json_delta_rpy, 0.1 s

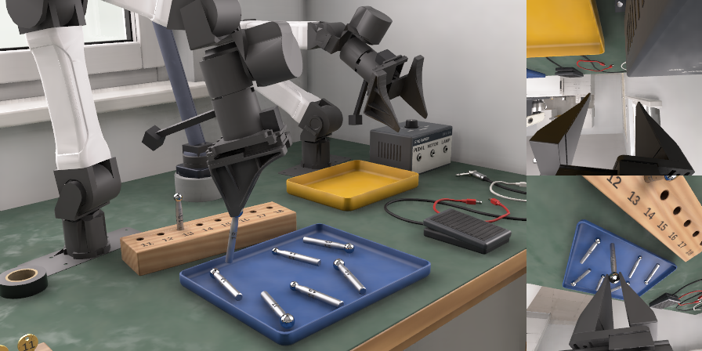R 304 -222 99, 23 13 -96, -49 87 0, 17. L 284 305 126, 85 -13 -50, 27 94 21, 75. Camera 831 -766 357, -63 72 -28, 76 65 -3

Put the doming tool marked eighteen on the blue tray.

{"right": {"position": {"x": 6.4, "y": 1.9, "z": -3.9}, "rotation": {"roll": 0.2, "pitch": -0.5, "yaw": 0.0}, "grip": 0.22}}
